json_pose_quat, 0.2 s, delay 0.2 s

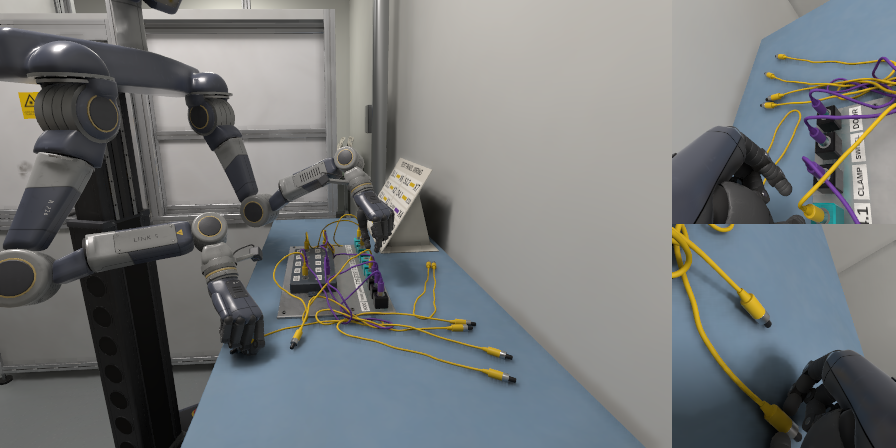R 382 -241 -3, -10 -24 -97, 92 -40 0, 7, tips 17 31 106, 18 62 107, 6 44 65, -10 42 58, -22 41 53. L 569 116 103, 2 -2 -100, -74 67 -3, 9, tips 15 -30 124, 15 -64 125, 7 -43 74, -10 -40 66, -21 -39 59. Base. Camera 715 -768 405, -25 93 -26, 97 26 -1
{"right": {"position": [0.382, -0.241, -0.003], "rotation": [0.071, 0.829, 0.544, -0.108], "gripper": 0.007, "thumb": [0.017, 0.031, 0.106], "index": [0.018, 0.062, 0.107], "middle": [0.006, 0.044, 0.065], "ring": [-0.010, 0.042, 0.058], "little": [-0.022, 0.041, 0.053]}, "left": {"position": [0.569, 0.116, 0.103], "rotation": [0.008, -0.408, 0.913, -0.012], "gripper": 0.009, "thumb": [0.015, -0.030, 0.124], "index": [0.015, -0.064, 0.125], "middle": [0.007, -0.043, 0.074], "ring": [-0.010, -0.040, 0.066], "little": [-0.021, -0.039, 0.059]}, "base": [0.000, 0.000, 0.000]}

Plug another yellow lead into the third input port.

{"right": {"position": [0.382, -0.241, -0.001], "gripper": 0.017, "thumb": [0.017, 0.024, 0.106], "index": [0.017, 0.069, 0.108], "middle": [0.006, 0.044, 0.073], "ring": [-0.010, 0.042, 0.062], "little": [-0.021, 0.040, 0.056]}, "left": {"position": [0.569, 0.116, 0.104], "index": [0.015, -0.064, 0.126]}}
